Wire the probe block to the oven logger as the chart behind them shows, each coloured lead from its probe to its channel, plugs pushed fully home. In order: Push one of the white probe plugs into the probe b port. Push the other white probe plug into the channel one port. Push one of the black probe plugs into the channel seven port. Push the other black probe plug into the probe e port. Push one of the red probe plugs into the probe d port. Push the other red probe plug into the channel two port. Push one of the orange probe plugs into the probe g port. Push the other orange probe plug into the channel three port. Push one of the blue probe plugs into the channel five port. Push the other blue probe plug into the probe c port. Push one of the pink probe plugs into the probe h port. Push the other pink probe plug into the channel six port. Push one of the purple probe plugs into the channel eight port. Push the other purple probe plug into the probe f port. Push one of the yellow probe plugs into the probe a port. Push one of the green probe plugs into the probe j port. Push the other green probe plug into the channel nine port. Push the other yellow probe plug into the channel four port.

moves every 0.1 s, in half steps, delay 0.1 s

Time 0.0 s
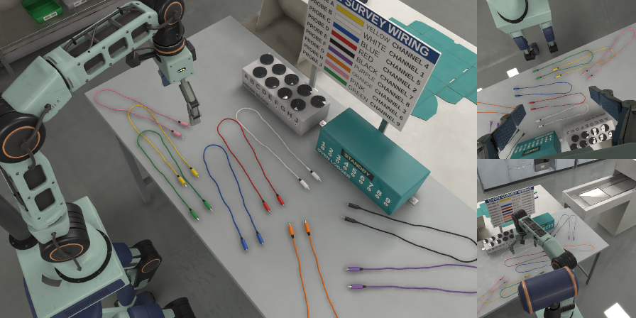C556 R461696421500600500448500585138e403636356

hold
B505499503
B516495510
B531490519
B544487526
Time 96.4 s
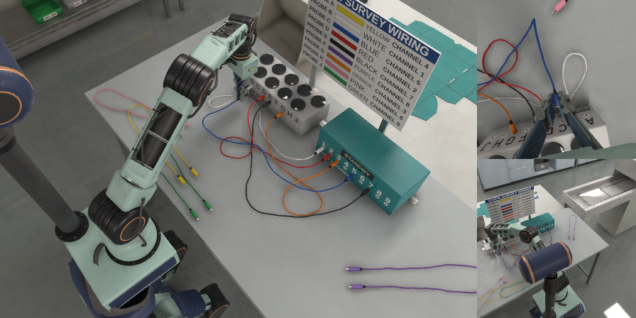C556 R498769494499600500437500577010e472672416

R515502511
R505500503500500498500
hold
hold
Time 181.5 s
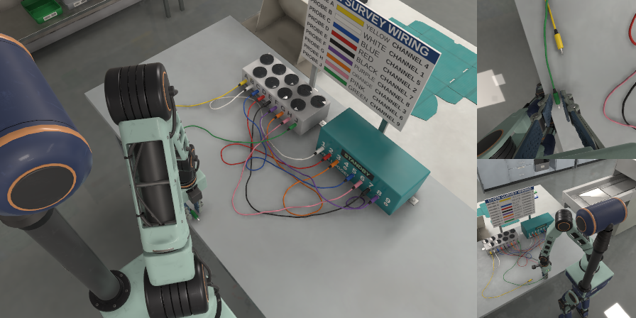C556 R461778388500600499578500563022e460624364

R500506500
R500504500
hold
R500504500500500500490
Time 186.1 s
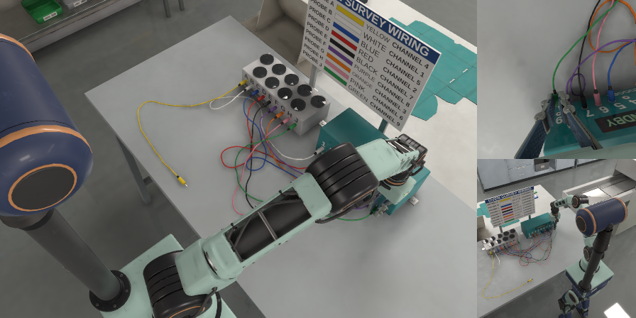C556 R593770386500600500437500578010e540648338

R511506501
R511504501
R509502502
R507502502
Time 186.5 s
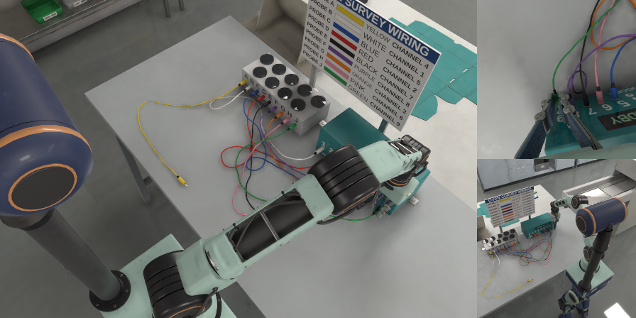C556 R595771386500600500437500578010e541650338

R508502506
R510500508
R511500510
R515500513
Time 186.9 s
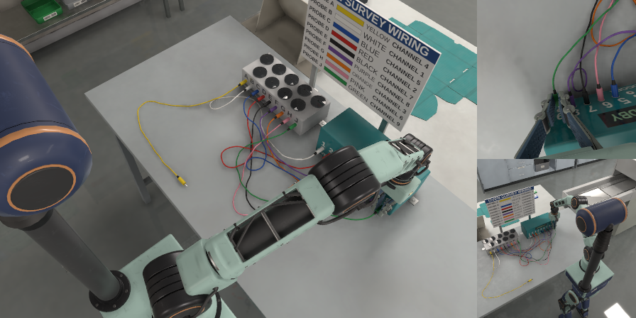C556 R596771387500600499437500578010e541652339

R518500514
R518500516502498500500
R523502519
R524502521
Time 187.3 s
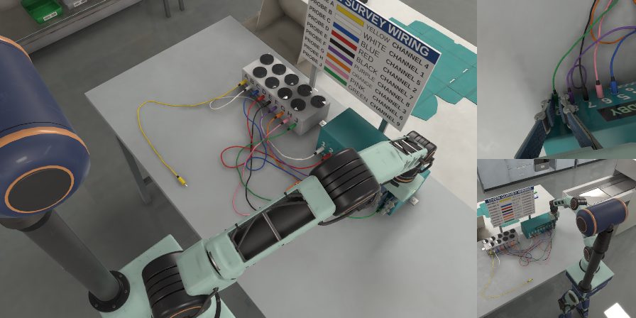C556 R598771388498600499436500577010e543655341

R511502510
R503500503
R500500502
hold
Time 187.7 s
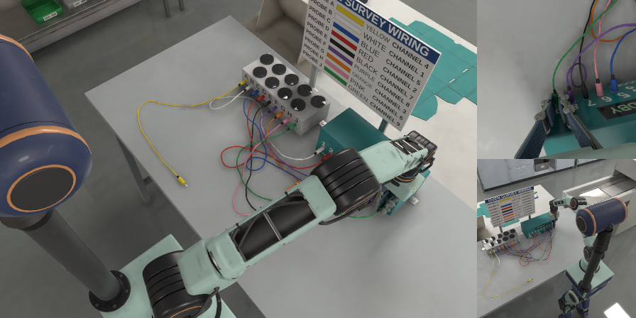C556 R598771388500600500437500577010e542654340

hold
R503500503500500500510
R503500503500500500509
hold
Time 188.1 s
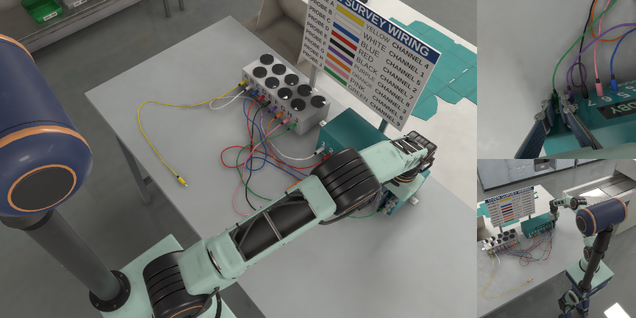C556 R599771389500600500437500577018e542654340

hold
R498496499
R490476492
R477456483502502500500
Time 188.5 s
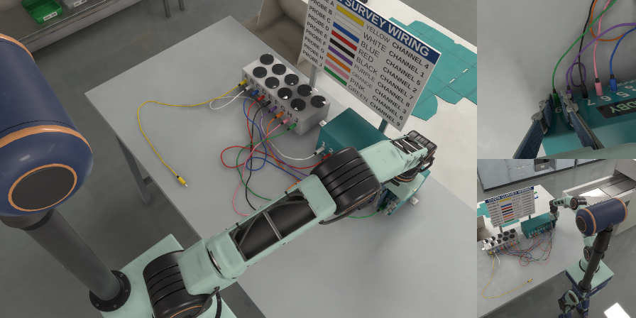C556 R598769388500600500436500577019e541652340

R448452474502506500500
R419464471500510500504e456424472
R399480492500520500500
R393494516499528502506
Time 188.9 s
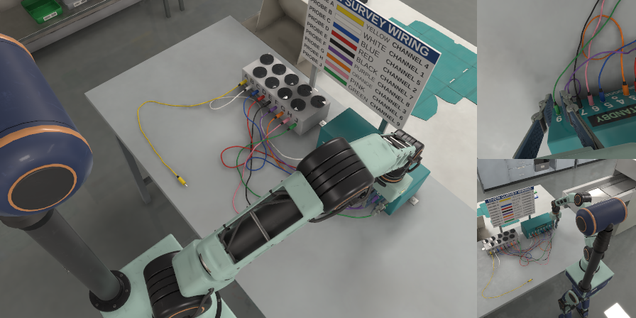C556 R582761384501600501444500583023e532636335

R390500529499532502500
R394500530499532502500
R393500526500532502500
R392502529500534502504
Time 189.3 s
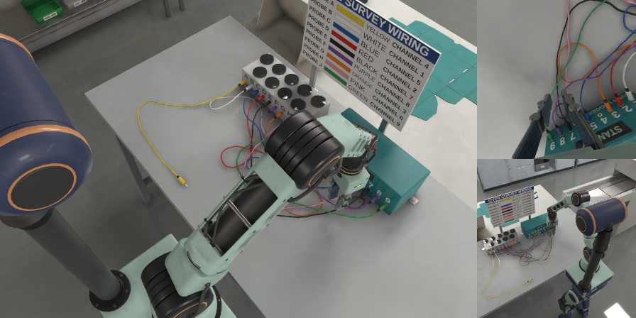C556 R558761390501600501466499594025e519628341

R392500529500534500500
R394500530500532500500
R392500531500532502500
R390502529499532502504
